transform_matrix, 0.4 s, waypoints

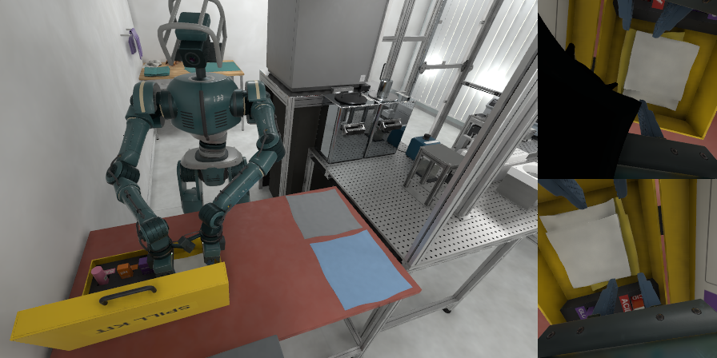R 599 -125 85, 11 5 -99, 98 14 11, 36. L 577 -5 96, 14 -14 -98, -98 -14 -12, 36. Base. Camera 1096 86 843, -78 15 -60, 16 99 4
right matrix: -0.146 0.983 0.107 0.599 0.989 0.142 0.049 -0.125 0.033 0.113 -0.993 0.085; gripper: 0.036
left matrix: 0.117 -0.983 0.142 0.577 -0.980 -0.137 -0.141 -0.005 0.158 -0.123 -0.980 0.096; gripper: 0.036
base: 0.000 0.000 0.000

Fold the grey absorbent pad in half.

right matrix: -0.148 0.974 0.172 0.575 0.989 0.140 0.057 -0.128 0.031 0.178 -0.983 0.131
left matrix: 0.117 -0.973 0.199 0.544 -0.984 -0.140 -0.107 0.016 0.132 -0.183 -0.974 0.140
